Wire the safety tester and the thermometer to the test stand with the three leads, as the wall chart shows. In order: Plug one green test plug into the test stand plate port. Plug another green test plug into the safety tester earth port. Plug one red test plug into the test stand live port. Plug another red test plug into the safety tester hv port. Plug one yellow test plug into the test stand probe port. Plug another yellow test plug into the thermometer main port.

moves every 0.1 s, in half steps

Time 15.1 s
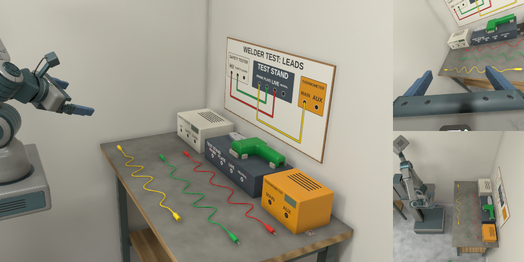C522 R422581503546540580569541440110e346514515

hold
B505500497
B518500489
B535499479
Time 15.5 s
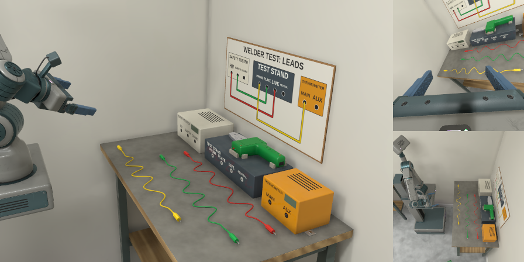C522 R425580503547540579568541439110e348514516

B547499471
B548499471
B540499477
B525500485
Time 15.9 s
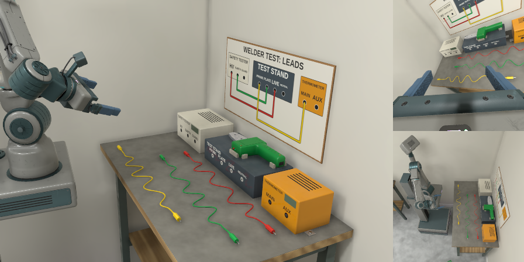C522 R441581504553540575563542434110e365514522

hold
hold
hold
hold
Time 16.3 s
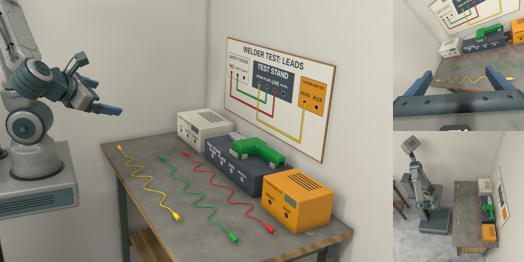C522 R441581504553540575563541434110e367514523

hold
hold
hold
hold
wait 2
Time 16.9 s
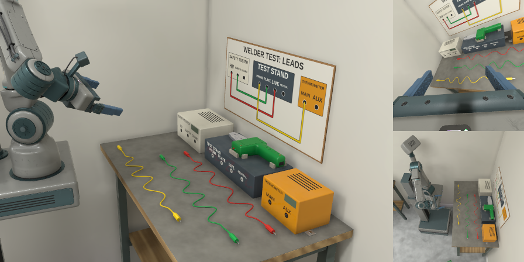C522 R441581504553540575563542434110e367514523

R504504500498502502500
R510508498498504504500
R514512498496504504500
R520516498494506506500
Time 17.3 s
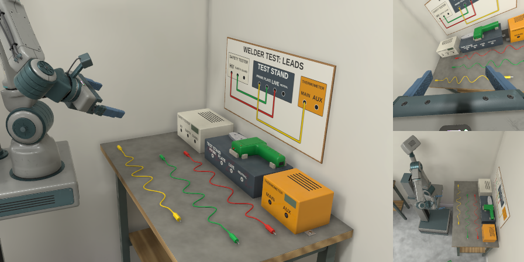C522 R443583504553543573560542432110e368514523

R524520498492508508500
R528522495492512510500
R534526493490514510500
R538530491488516512500
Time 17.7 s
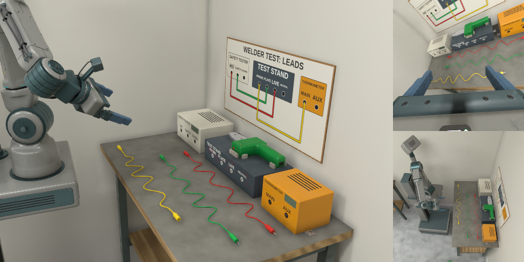C522 R449587503556551565551541424110e368514524

R540532491486516512500
R542534489486518512500
R546536487484522512500
R548538485484524512500
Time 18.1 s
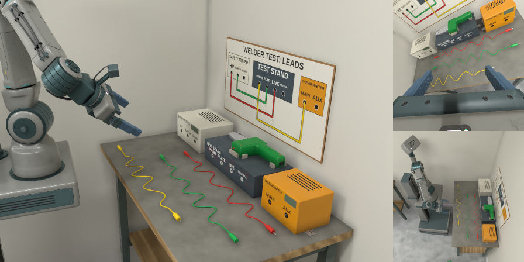C522 R458595501559562552536537415110e371514524

R550536483482526512500e516498510
R552534481482528510500
R554532481480530508500
R554530481480532506500
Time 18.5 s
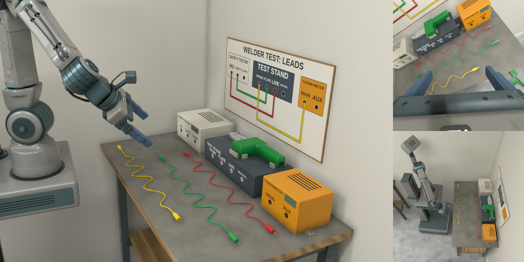C522 R469602497562571532516528405110e374514526

R554526479478534504500
R554522479478536502500
R552516479478536498500
R552510481480538494500
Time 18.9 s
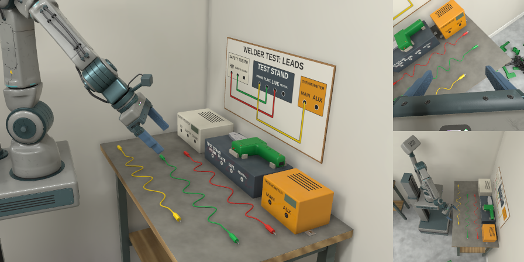C522 R480606493566575505491514401110e377514527

R550504481480538492500
R548496485478538488500
R544486487478538484500
R540478493480540480500
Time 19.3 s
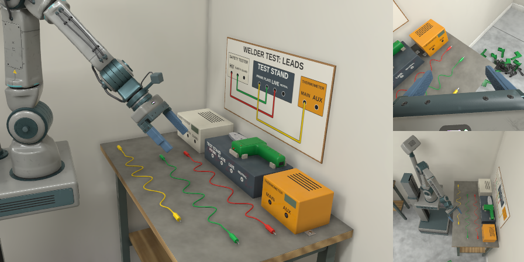C522 R489605490570567476466503406110e381514528

R536472497480538476500
R530464503481536472500
R526454507481534466500
R518448514481532462500
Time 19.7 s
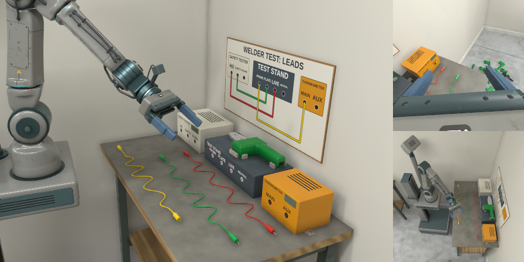C522 R495597491572548450443501418110e385514531

R514446524481528460500e518502504
R511446542477520464500e522504502
R515458566468506477500e530504499
R526492604456482505500e540506497
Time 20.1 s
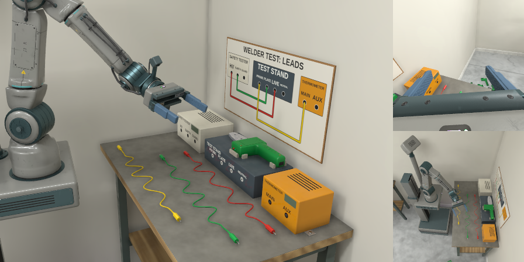C522 R498589501574525438437498423110e389514532

R530538617451458537500e542508491
R528562611449446553500e538508487
R522562612447442553500e536508483
R516556616447440549500e532508481
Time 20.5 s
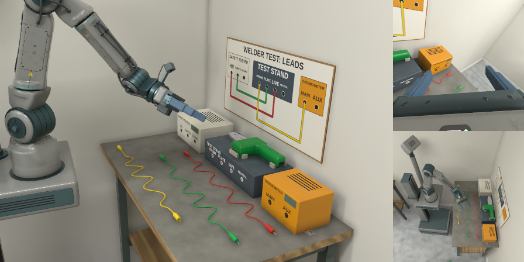C522 R503600524584533456476451416110e397516529

R508550614449438543500e528508477
R500542610451438537500e523510474
R496534608453438531500e521510472
R490524606454440525500e519510470
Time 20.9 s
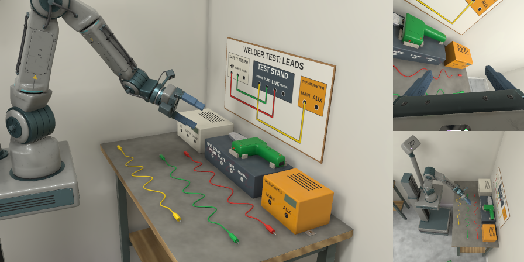C522 R503608546588543480524424439110e402518524

R488516600462446519500e521510466
R488510584478460514500e527514457
R491508564500482514500e535522445
R495508542520504518500e543530435
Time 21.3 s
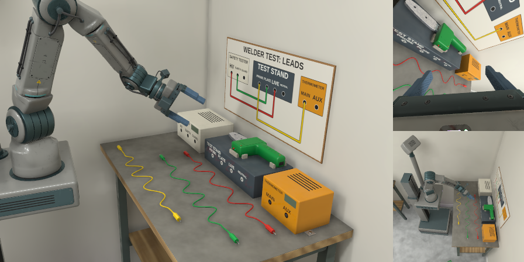C522 R500611562585552494544422455110e408521516

R493506528532518521500e545536433
R488504520537524525500e541536433
R482502516537526525500e535538437
R478498516535524527500e531538439
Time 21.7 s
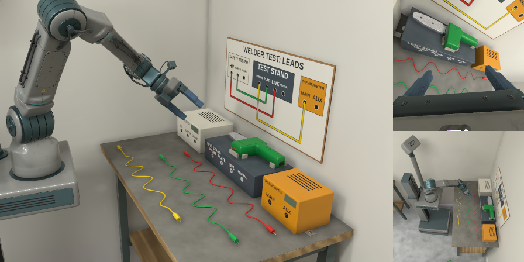C522 R497611566574567496546445431110e416528503

R476492516533520527500e525538443
R474488515531516525500e521536446
R472486513529514525500e517536450
R472482513526512523500e513534454
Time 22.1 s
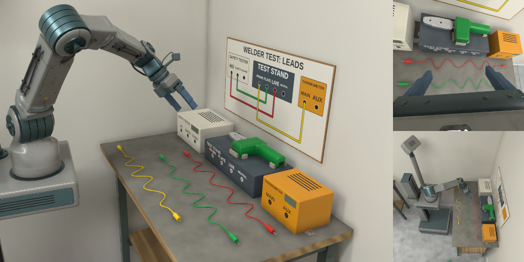C522 R492609569560580504545470416110e421536492

R472480513524510522500e509532460
R474480511522508520500e507528464
R476480508520506520500e505526468
R480480506516504516500e505522472
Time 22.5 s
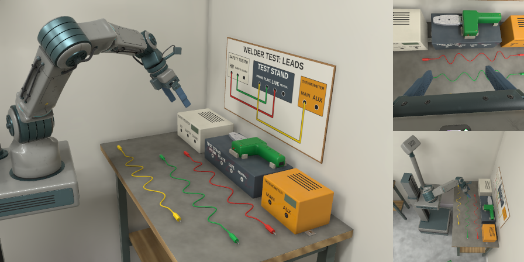C522 R487605571549586514543490411110e422542484

R482482506514502514500
R484486504510502510500
R488490502508502508500
R492492502506500506500
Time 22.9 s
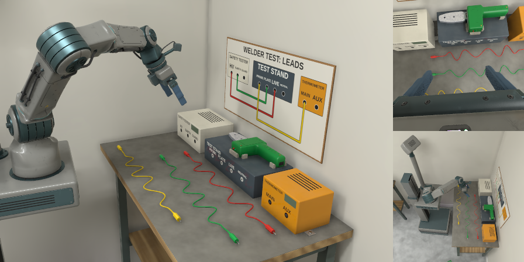C522 R484602572543588519543499410110e422544480

hold
hold
hold
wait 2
R510510480500510500495
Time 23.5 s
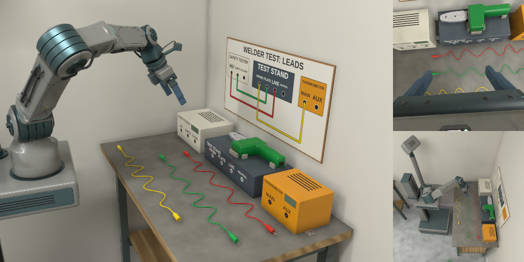C522 R483602572542588520543500410110e423545480

R519522460500522500487
R529534437500532500500
R533540427500536502492e484498490
R536542421500540502500e488500490
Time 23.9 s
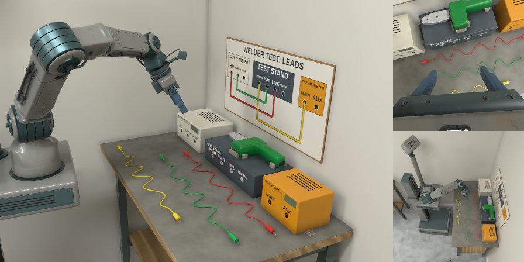C522 R489608561545589512525500403089e419544478

R536542419500542502492e490500494
R536542419498540502500e494498498
R534544419498540502492e498500500
R536544419500540500500e502502500
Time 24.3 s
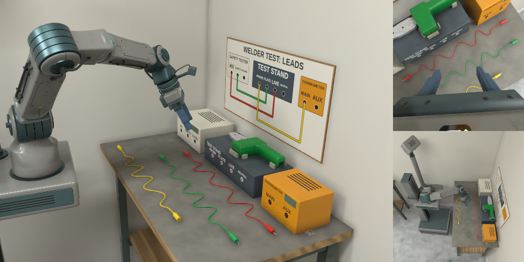C522 R496617545545589498496500400073e418544477

R534544421500542500492e506506500
R534544421500542502500e512508500
R534544421500540502492e516512498
R534542421500540502500e520516496
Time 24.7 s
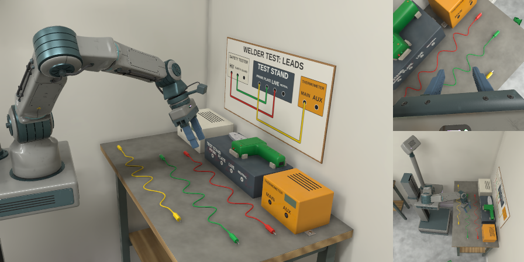C522 R504626528542590486467500405057e420546477

R532542421500540502492e522520496
R532542421500540500500e524524496
R532544421500540500493e526528495
R532546421500540502500e528530495
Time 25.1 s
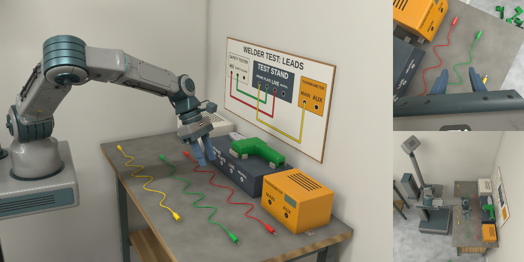C522 R511634512535590475442500419042e425551475

R532546421500540502492e530534495
R534550419500542500500e532540493
R534556417500540500493e534548491
R534566419500538500500e536554489
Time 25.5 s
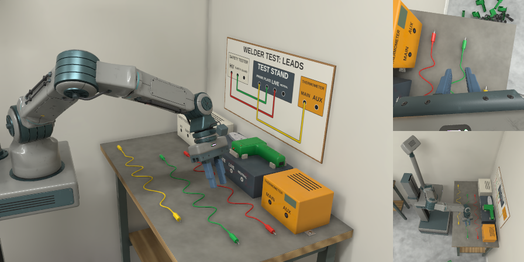C522 R518645496526591467421500439027e432560474

R532570423500534500500
R527564441500522500500
R517552462500512500500
R510532482
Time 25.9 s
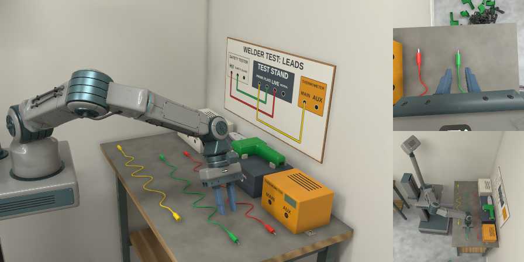C522 R523658483519591463412500453027e438570472

R504516492
hold
R500502500
hold
hold
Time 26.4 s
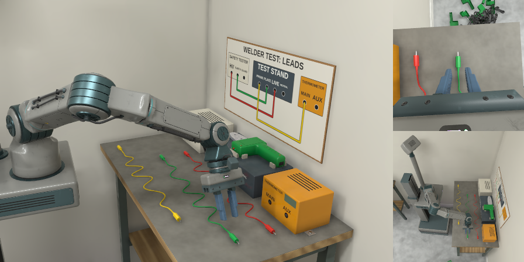C522 R524660482519591463411500454027e438571472

hold
R506516492500506500500
R510534484500510500500
R512548480500510500500
R512548480500506500500e514538496
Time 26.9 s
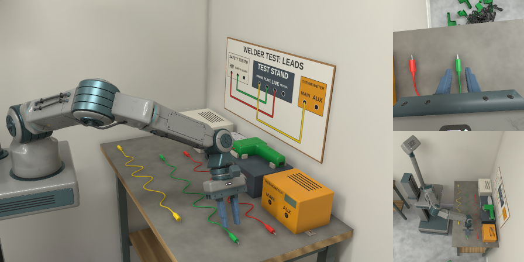C522 R526666479517591462409500458027e441575473

R510542482e510534494
R506534486e506526494
R504520492
R502510496
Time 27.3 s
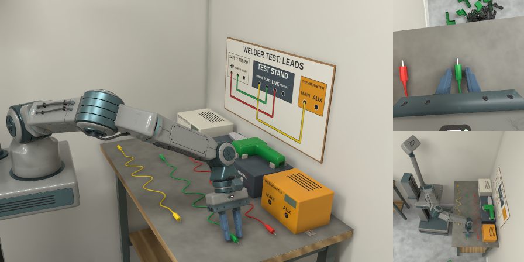C522 R527673476517591462409500459027e443581472

hold
R500500500500500500473
hold
hold
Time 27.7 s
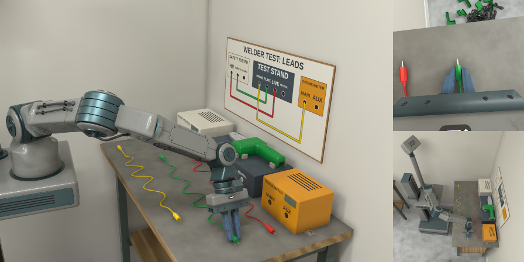C522 R527673476517591462409500459013e443581472

hold
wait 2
R500476500
R500450502500498500500
R498428514500494500500
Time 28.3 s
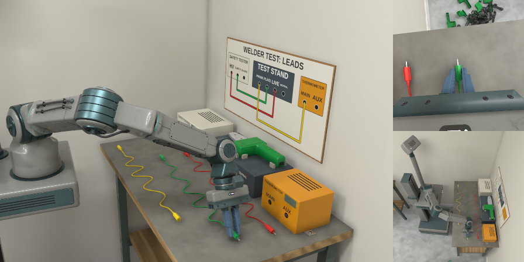C522 R527668477517591462409500459013e442578472

R495430530500486500500
R491448552500474500500e482464502
R489472568500466502500e488476502
R488490578500462502500e494482504
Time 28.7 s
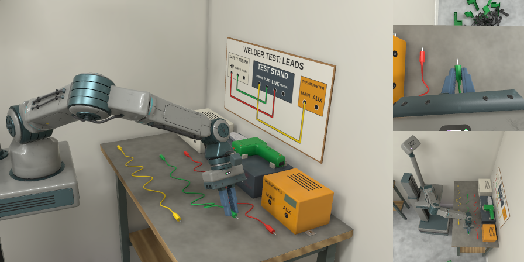C522 R525658486523591465417500445013e438571473

R488496580500462502500e498486506
R488500580500462500500
R488500580500462500500
R488498580500460500500
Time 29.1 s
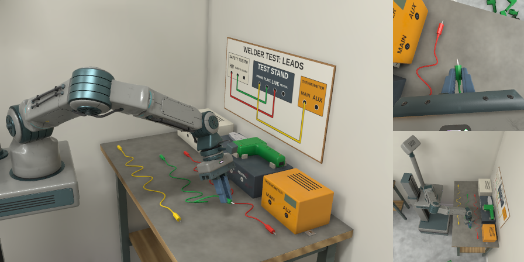C522 R523657502531591472435499424013e438568474

R486498580500460502500
R486498580500462502500e506498508
R488498580500462502500e508502508
R486500580500462500500e508500510
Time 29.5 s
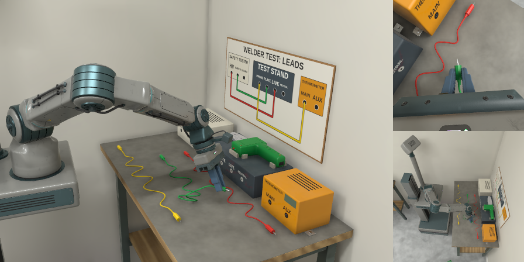C522 R520657519536591481458498409013e439566476

R486500580500460500500e510498514
R486498580500460500500e512500516
R486498580500462500500e514502516
R486498580500462500500e516504518
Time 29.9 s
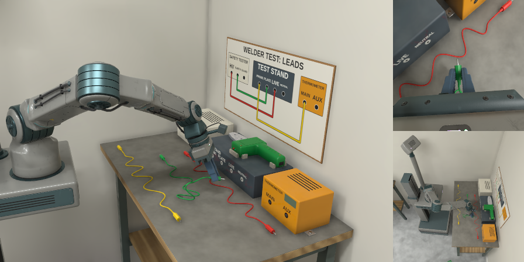C522 R517657535540591491484497401013e442566479

R486498582500462500500e518504522
R484500580498462502500e518506520
R484500580498462502500e518508520
R484500580500460500500e520510522
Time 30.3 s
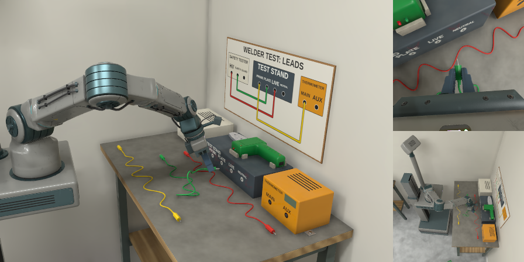C522 R514657551541591501512496401013e445567484

R486502580500460500500e523512526
R490510578500462500500e527518527
R496520576500466500500e531526529
R503532558500476500500e531532527
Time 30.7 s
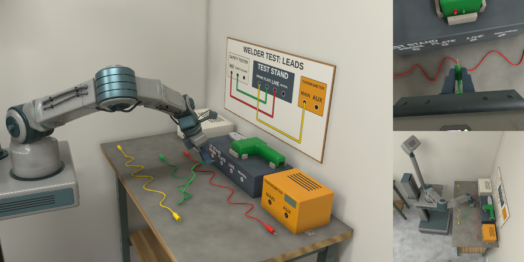C522 R511659568539591511538496407013e451571489

R509538534500488500500e526532521
R510528514e516524512
R506514506
R502506502
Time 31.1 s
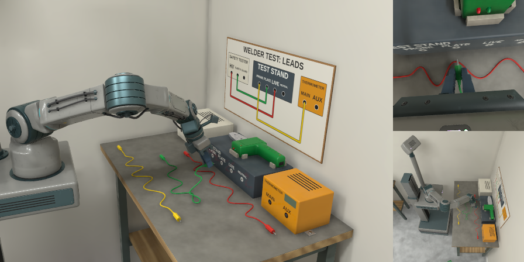C522 R513665573538591513543496410013e454575492

hold
R502502500
hold
R500500500
hold
R502500500
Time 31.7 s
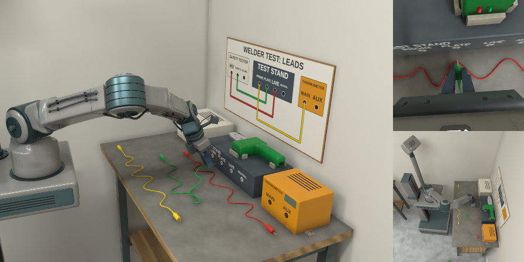C522 R513665573538591513542496410013e455576493

R512500506500498500500
R522500512
R524500512
R518500508500500498500
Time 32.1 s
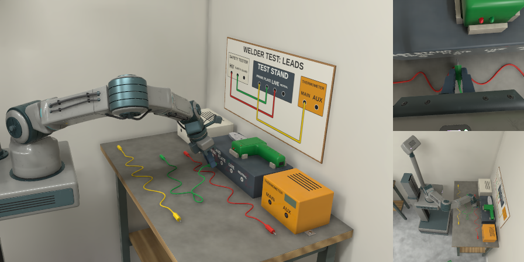C522 R517665574538592514543496410013e456577495

R514498506
R514498508
R516500508
R518500508
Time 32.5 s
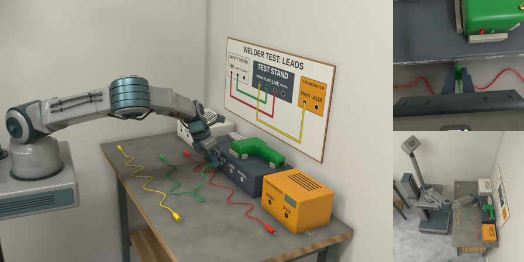C522 R519665576538591514543495410013e457578497

R518500508
R518500508
hold
hold
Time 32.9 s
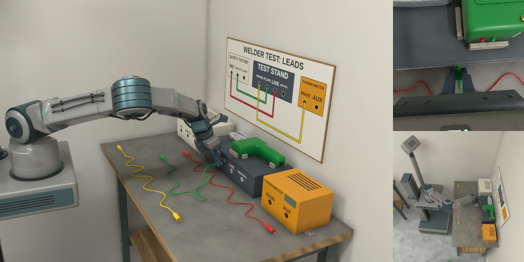C522 R522665577538592513543495410013e458579498

hold
R502500500
R498500498
hold
hold
